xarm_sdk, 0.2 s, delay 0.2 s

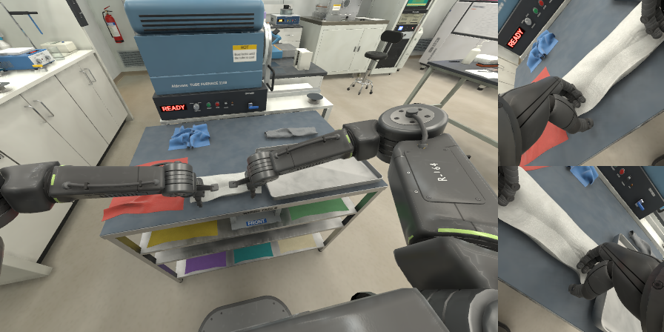R 468 -89 16, -16 0 -99, 99 0 -16, 31, tips 12 18 104, 17 62 105, 3 61 105, -11 61 102, -23 63 92. L 468 86 16, -16 0 -99, -99 1 16, 30, tips 12 -18 104, 18 -61 105, 3 -60 105, -11 -61 102, -23 -62 92. Base. Camera 132 -15 504, 68 -13 -72, -19 -98 0
right.set_servo_cartesian([468.1, -88.7, 16.3, -170.9, -0.1, 90.1])
right.set_gripper_position(322)
right.move_thumb(12.3, 18.2, 104.3)
right.move_index(17.3, 61.9, 105.2)
right.move_middle(3.2, 60.7, 105.2)
right.move_ring(-10.5, 61.3, 102.2)
right.move_little(-23.1, 62.9, 91.9)
left.set_servo_cartesian([467.5, 86.2, 16.3, 170.7, 0.1, -90.8])
left.set_gripper_position(320)
left.move_thumb(12.0, -18.0, 104.3)
left.move_index(17.9, -61.4, 105.2)
left.move_middle(3.2, -60.3, 105.1)
left.move_ring(-10.7, -60.7, 102.4)
left.move_little(-22.9, -62.1, 92.2)
base.move(0.0, 0.0, 0.0)

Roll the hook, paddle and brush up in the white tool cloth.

right.set_servo_cartesian([450.0, -89.2, 14.0, -169.5, -0.1, 90.1])
right.set_gripper_position(319)
right.move_thumb(12.4, 18.8, 104.4)
right.move_index(17.8, 59.8, 105.2)
right.move_middle(3.3, 60.9, 105.2)
right.move_ring(-10.5, 61.4, 102.1)
right.move_little(-23.1, 63.1, 91.9)
left.set_servo_cartesian([449.0, 85.8, 12.9, 169.3, -0.1, -90.8])
left.set_gripper_position(316)
left.move_thumb(12.2, -17.6, 104.3)
left.move_index(17.9, -60.6, 105.2)
left.move_middle(3.3, -59.9, 105.1)
left.move_ring(-10.7, -60.9, 102.4)
left.move_little(-23.0, -61.7, 92.2)
base.move(-0.1, -0.2, 0.0)
